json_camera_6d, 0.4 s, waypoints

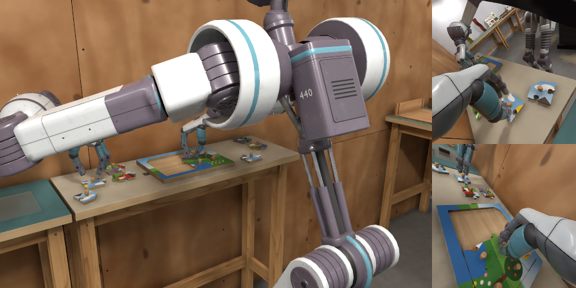R -89 39 1553, -5 96 29, -94 -15 31, 1, tips 21 47 153, 34 68 155, 9 69 154. L -421 86 1354, 5 95 31, -99 10 -13, 34, tips 21 -31 153, 34 -85 154, 9 -85 154. Base. Camera 552, -1 -95 -31
{"right": {"position": [-0.089, 0.039, 1.553], "rotation": [-0.337, 0.256, -0.906, -0.940, -0.147, 0.308], "gripper": 0.001, "thumb": [0.021, 0.047, 0.153], "index": [0.034, 0.068, 0.155], "middle": [0.009, 0.069, 0.154]}, "left": {"position": [-0.421, 0.086, 1.354], "rotation": [0.154, 0.300, -0.941, -0.987, 0.096, -0.131], "gripper": 0.034, "thumb": [0.021, -0.031, 0.153], "index": [0.034, -0.085, 0.154], "middle": [0.009, -0.085, 0.154]}, "base": [0.000, 0.000, 0.000]}

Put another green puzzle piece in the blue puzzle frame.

{"right": {"position": [-0.089, 0.040, 1.554], "rotation": [-0.350, 0.258, -0.901, -0.935, -0.156, 0.318], "gripper": 0.032, "thumb": [0.021, 0.030, 0.153], "index": [0.034, 0.083, 0.155], "middle": [0.009, 0.085, 0.154]}, "left": {"position": [-0.421, 0.111, 1.361], "rotation": [0.154, 0.299, -0.942, -0.987, 0.096, -0.131], "gripper": 0.020, "thumb": [0.022, -0.038, 0.153], "index": [0.034, -0.079, 0.154], "middle": [0.009, -0.078, 0.154]}, "base": [0.000, 0.001, 0.000]}
